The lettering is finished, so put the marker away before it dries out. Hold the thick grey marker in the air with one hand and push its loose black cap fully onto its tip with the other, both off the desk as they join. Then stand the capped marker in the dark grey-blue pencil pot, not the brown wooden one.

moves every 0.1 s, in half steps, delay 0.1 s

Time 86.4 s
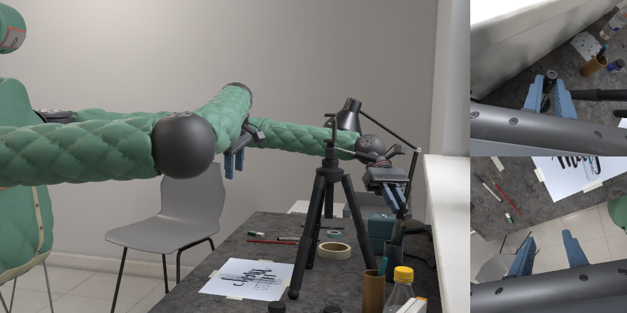C509 R499572641499594535449529419042e473531498 L606592613522562425406492466018e482546714

L494544502498500497500
L494540502498500497500
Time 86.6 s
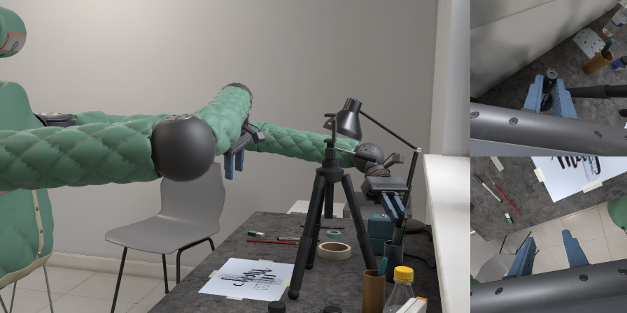C509 R499572640499594535449529419042e473533498 L605598613522562424406493466018e481548715

Re503502508 L494538502496500498500
L496530500496500498500
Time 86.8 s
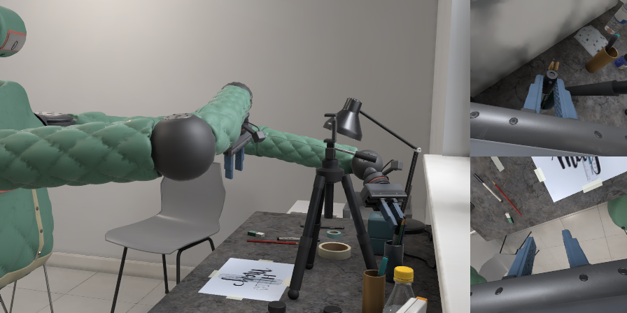C509 R499572640499594535449529419042e473532498 L605602613523561424406493466018e481550715

L496524500498500497500
L496518500
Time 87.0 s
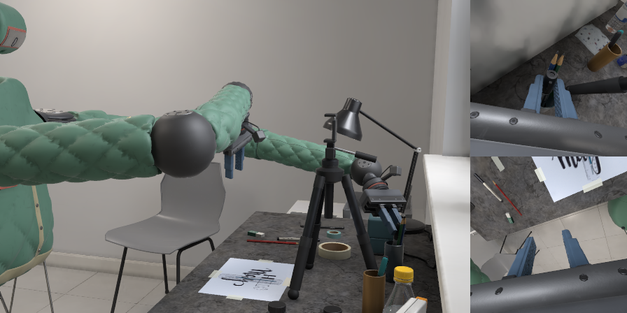C509 R499572641499594535449529419042e473531498 L605606614523559423406493466018e481552715

L497508499
hold
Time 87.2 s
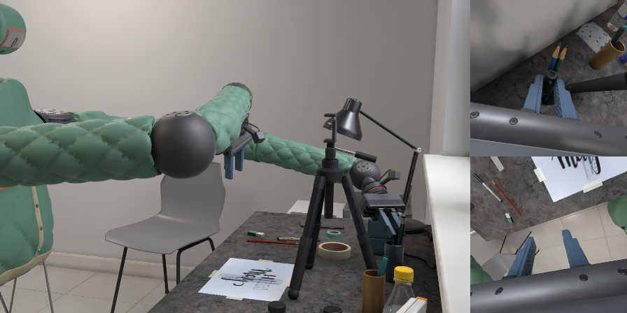C509 R499572641499594535449529419042e473531498 L605608614524559423406494466018e480554715

hold
L497496499
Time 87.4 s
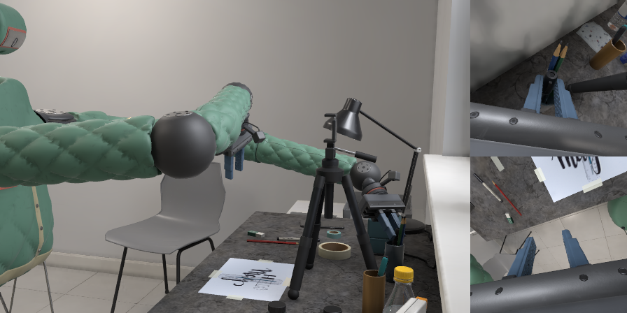C509 R499572640499594535449529419042e473531498 L605608614524559423406494467018e480554715

hold
L497496499500500500510
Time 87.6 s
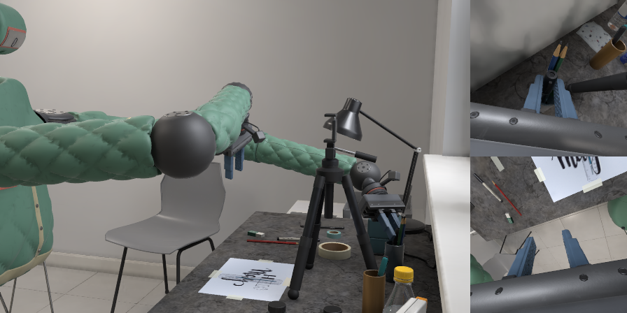C509 R499572640499594535449529419042e473531498 L605608614524559423406494467018e480554715

L497496499500500500508
hold
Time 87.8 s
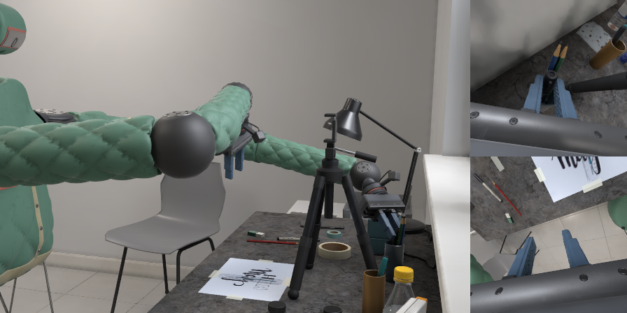C509 R499572640499594535449529419042e473531498 L605608614524559423406494467018e480554715

hold
L496492500
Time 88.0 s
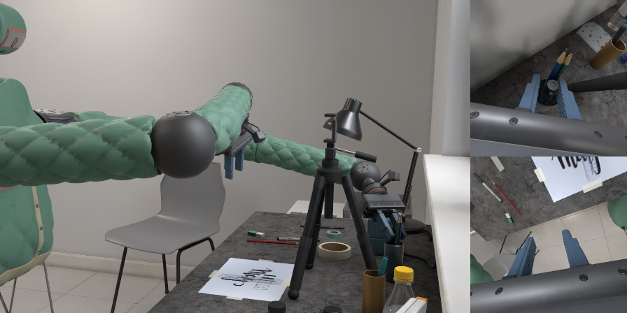C509 R499572640499594535449529419042e473531498 L605608614524559423406494467026e480554715

L492484514
L485472533
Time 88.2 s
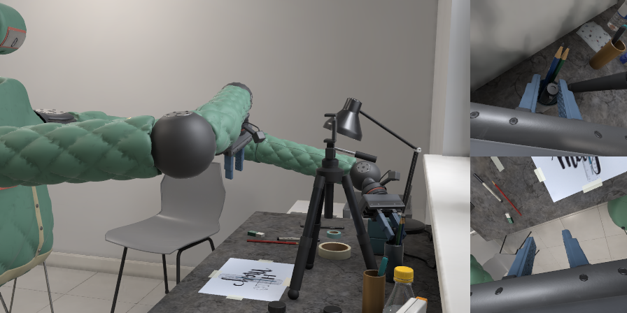C509 R499572640499594535449529419042e473531498 L605608614524559423406494467026e480554715

L477466557
L471466570
